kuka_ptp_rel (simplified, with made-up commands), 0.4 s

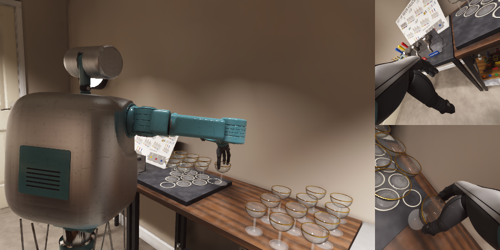R joints 80 80 -84 101 59 -53 48, 511 -475 148, -1 1 -100, 96 -27 -1, 75, tips 15 3 125, 21 92 126, 3 94 125. L joints 39 35 -68 142 8 -107 74, 347 115 91, 0 0 -100, -100 0 0, 88, tips 15 5 124, 21 -98 125, 4 -98 125. Torso joints 314. Base. Camera -773 -573 555, 96 22 -16, 23 -97 4

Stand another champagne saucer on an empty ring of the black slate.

R: PTP_REL {A1 3.12, A2 -11.81, A3 -2.54, A4 -12.04, A5 0.70, A6 0.06, A7 -1.87}
R: GRIP(60.2)
L: PTP_REL {A1 -0.06, A2 -0.01, A3 -0.09, A4 -0.11, A5 -0.10, A6 0.10, A7 0.02}
